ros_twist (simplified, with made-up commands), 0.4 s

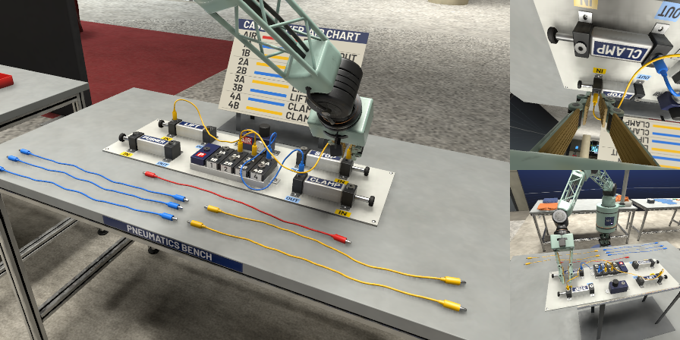R 1096 -567 94, 72 -1 -70, 1 100 0, 21. Camera 128 -725 567, 80 34 -49, 41 -91 3

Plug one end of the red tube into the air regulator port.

twist: {linear: {x: -0.134, y: 0.043, z: 0.119}, angular: {x: 0.24, y: 0.24, z: -0.23}}
gripper: {position: 0.021}
